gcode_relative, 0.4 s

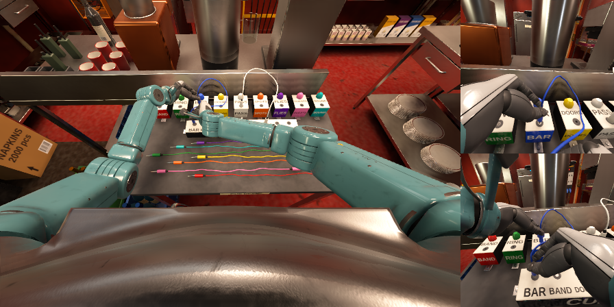R 545 160 104, 23 67 -70, 94 -33 0, 0, tips 16 36 125, 17 54 126, 6 44 70. L 638 147 123, 20 -68 -71, -96 -28 0, 0, tips 16 -39 125, 16 -57 125, 6 -44 73. Base. Head 0 62. Camera 91 0 612, 47 0 -88, 0 -100 0

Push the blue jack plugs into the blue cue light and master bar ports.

T1 G91 G1 X-1.8 Y-1.0 Z-11.4
T1 M100 (thumb) 0.3 4.0 -1.0
T1 M100 (index) 0.5 -4.9 -1.8
T1 M100 (middle) 0.0 0.1 -2.6
T2 G91 G1 X-1.2 Y-0.4 Z-12.0 A0.0 B0.0 C0.0 S0.1
T2 M100 (thumb) -0.8 -2.3 -1.2
T2 M100 (index) -0.4 2.0 -1.2
T2 M100 (middle) 0.0 -0.1 -2.3
